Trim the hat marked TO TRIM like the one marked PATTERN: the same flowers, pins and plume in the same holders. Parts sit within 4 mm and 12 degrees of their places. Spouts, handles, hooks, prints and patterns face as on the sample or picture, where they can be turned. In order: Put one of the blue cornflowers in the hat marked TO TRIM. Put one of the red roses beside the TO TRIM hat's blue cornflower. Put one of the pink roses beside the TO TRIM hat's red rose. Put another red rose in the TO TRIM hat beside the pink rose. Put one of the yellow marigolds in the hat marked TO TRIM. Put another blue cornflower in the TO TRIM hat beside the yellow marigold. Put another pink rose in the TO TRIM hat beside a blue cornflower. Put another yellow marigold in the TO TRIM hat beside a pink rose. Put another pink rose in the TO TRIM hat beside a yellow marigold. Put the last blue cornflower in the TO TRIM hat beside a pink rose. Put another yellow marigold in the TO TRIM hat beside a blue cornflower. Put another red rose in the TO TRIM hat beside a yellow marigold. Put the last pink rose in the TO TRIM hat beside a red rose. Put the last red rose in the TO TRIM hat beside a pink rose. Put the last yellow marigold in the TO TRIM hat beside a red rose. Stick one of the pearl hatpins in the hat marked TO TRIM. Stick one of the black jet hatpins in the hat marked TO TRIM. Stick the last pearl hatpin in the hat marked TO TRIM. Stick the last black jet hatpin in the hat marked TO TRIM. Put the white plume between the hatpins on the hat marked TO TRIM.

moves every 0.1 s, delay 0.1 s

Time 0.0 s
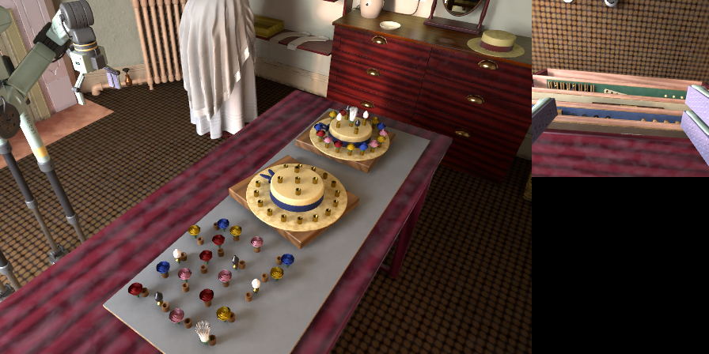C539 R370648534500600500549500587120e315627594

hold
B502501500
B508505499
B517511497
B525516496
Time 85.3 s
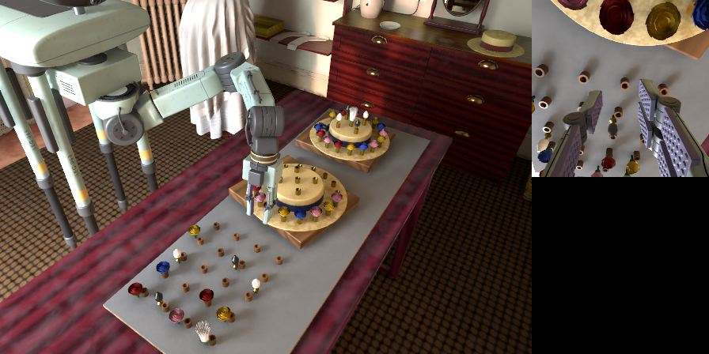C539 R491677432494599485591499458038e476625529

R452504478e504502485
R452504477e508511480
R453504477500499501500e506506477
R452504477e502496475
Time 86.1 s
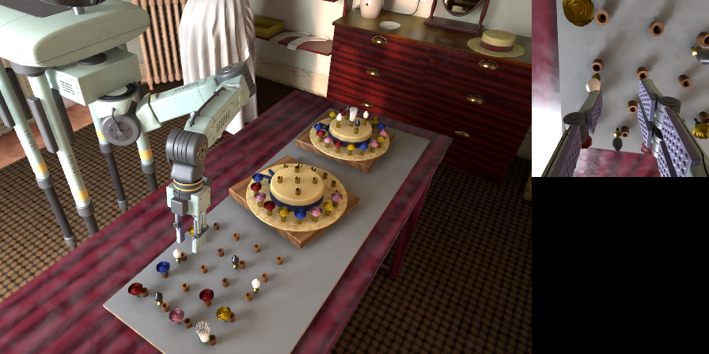C539 R452680413493599485591500459038e479625511

R465507484
R476507489
R486507493
R494505497
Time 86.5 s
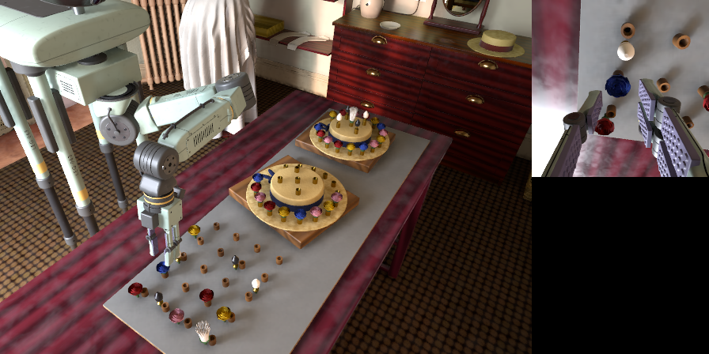C539 R438684406493599485591500459038e479627498

hold
hold
hold
hold
R500506499
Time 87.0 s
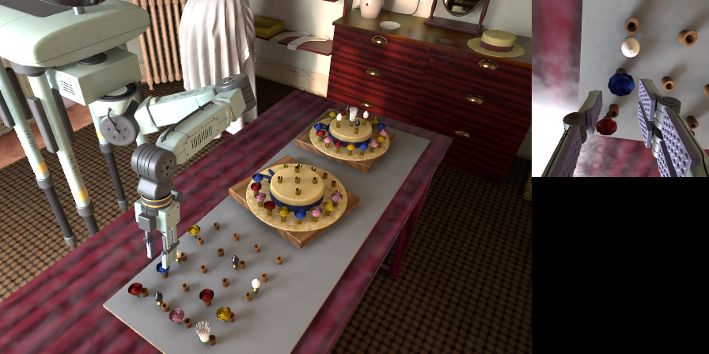C539 R438684406493599485591500459038e479627498

R500513498500499500500
R500517498e501504498
R500516499
R500513500
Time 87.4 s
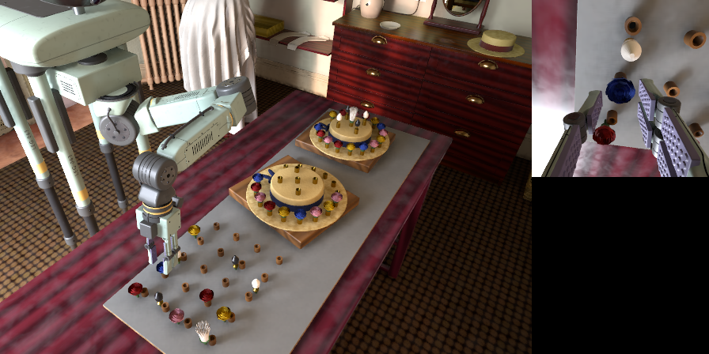C539 R438690405493599485592500460038e480629497

R500510500
R500507500
R500504500
hold
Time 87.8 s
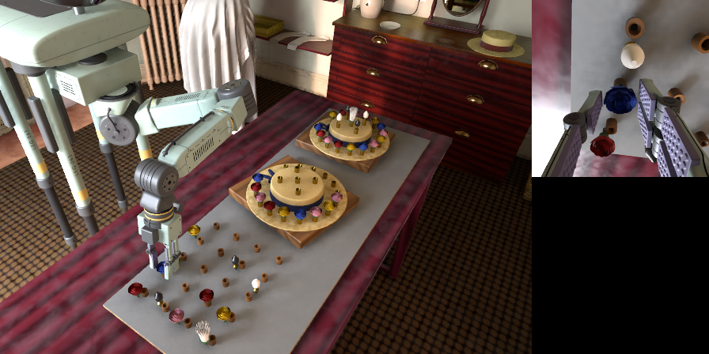C539 R438694405493599485592500460038e480631497

hold
R500500500500500500484
hold
hold
hold
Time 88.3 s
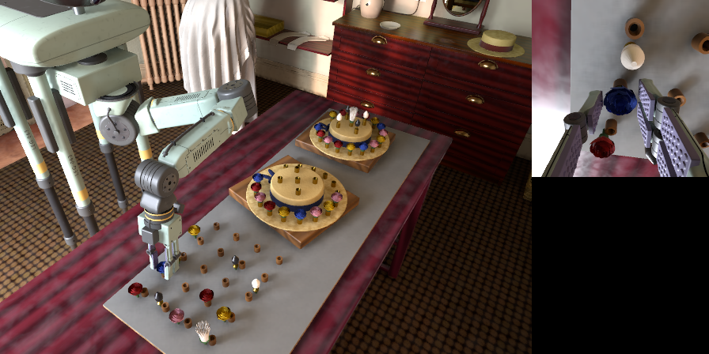C539 R438694405493599485592500460032e480631497

hold
hold
hold
hold
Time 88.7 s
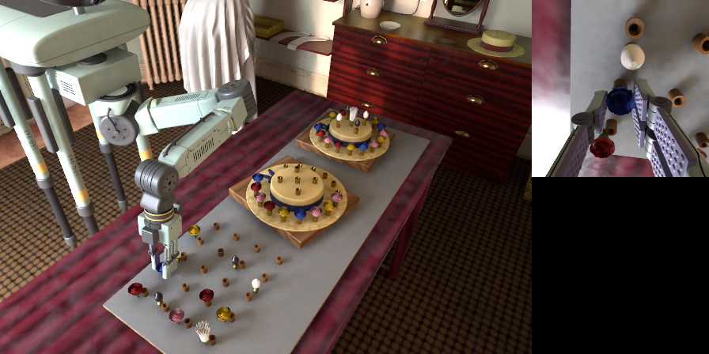C539 R438694405493599485592500460027e480631497

R500495500500500500494
R500487500
R503476502
R509467505e496484510
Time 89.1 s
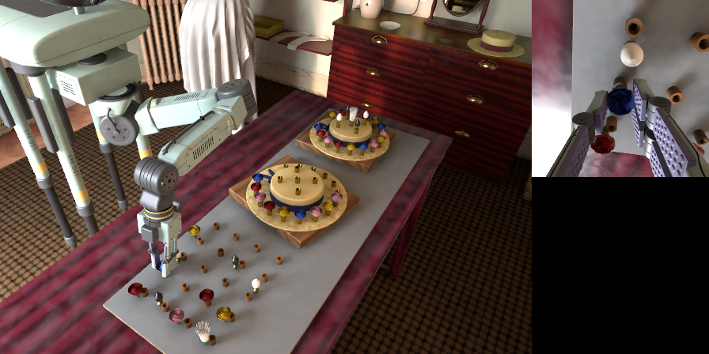C539 R438690406493599485592500460025e480629498

R522467512500499500500
R533472519500498500500
R542481523500498500500
R545489524500498500500e500502534
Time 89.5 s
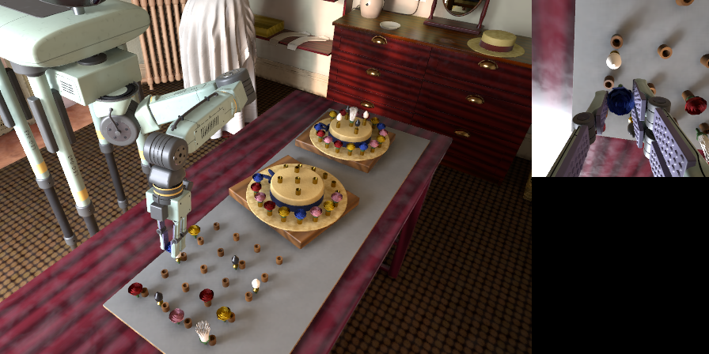C539 R449677412493598484592500462025e479627509

R546494526e499504534
R546496526501498500500e499506531
R546497526501498500500e498506528
R547497526500498499500e497506527
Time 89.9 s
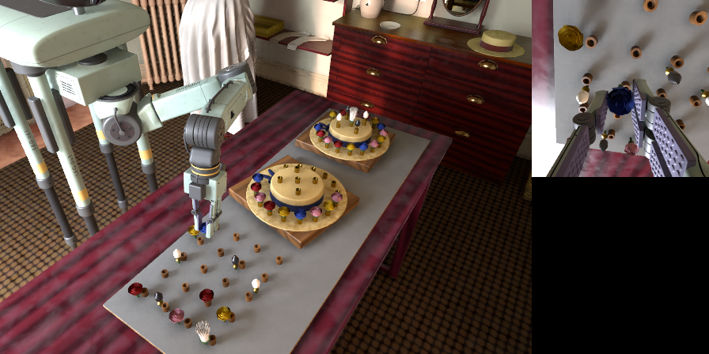C539 R469674423493598484593501464025e479629524

R545497525500498499500e497507523
R547496526e497506520
R547496526501498500500e497505517
R546497526e497504514
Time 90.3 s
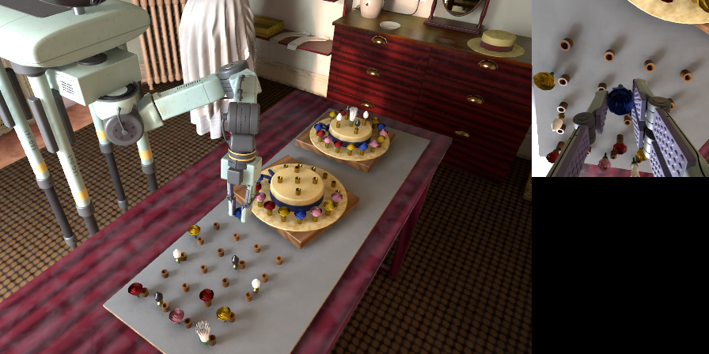C539 R489672435494598484594501466025e477632533

R546497525500498499500e497503512
R547496526500498499500e498503509
R546496526500498499500e499502506
R545497526500498499500e499501504
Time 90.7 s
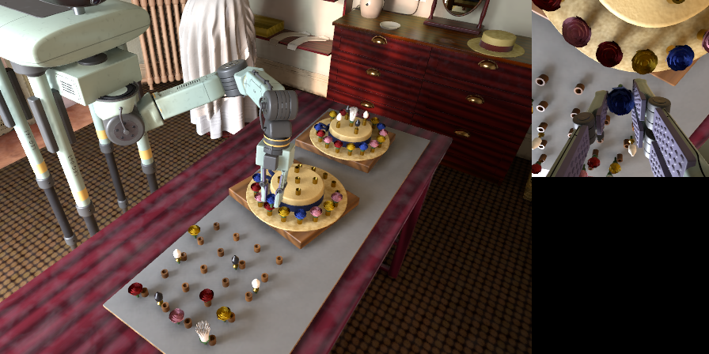C539 R506671445494598484595501469025e477633536

R546497525500498499500e500501500
R546497525501498499500e502499494
R545497524501498499500e503499491
R545497524500498499500e503498489
